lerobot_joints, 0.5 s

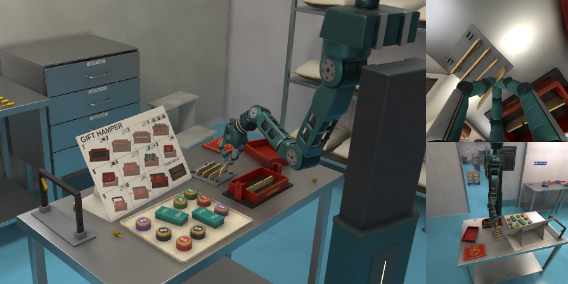R joints 3 16 92 27 -65 138, 569 20 73, 21 1 -98, -80 -57 -18, 0, tips 0 -11 152, 5 3 151, -5 3 151. Torso joints 786. Base. Camera -916 1076 936, 77 -50 -40, -53 -84 4
{"j1.pos": 3.5, "j2.pos": 15.6, "j3.pos": 92.0, "j4.pos": 27.4, "j5.pos": -64.6, "j6.pos": 137.5, "grip.pos": 0, "thumb_x.pos": 0.0, "thumb_y.pos": -11.3, "thumb_z.pos": 152.4, "index_x.pos": 5.4, "index_y.pos": 3.1, "index_z.pos": 151.3, "middle_x.pos": -5.4, "middle_y.pos": 3.1, "middle_z.pos": 150.8, "t1.pos": 786.2, "forward.pos": 0.0, "left.pos": 0.0, "turn_left.pos": 0.0}

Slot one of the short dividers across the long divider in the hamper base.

{"j1.pos": 7.7, "j2.pos": 10.6, "j3.pos": 100.0, "j4.pos": 44.2, "j5.pos": -73.3, "j6.pos": 97.5, "grip.pos": 19, "thumb_x.pos": 0.0, "thumb_y.pos": 15.7, "thumb_z.pos": 134.9, "index_x.pos": -22.5, "index_y.pos": -12.8, "index_z.pos": 125.6, "middle_x.pos": 23.4, "middle_y.pos": -13.8, "middle_z.pos": 125.8, "t1.pos": 786.2, "forward.pos": 0.0, "left.pos": 0.0, "turn_left.pos": 0.0}
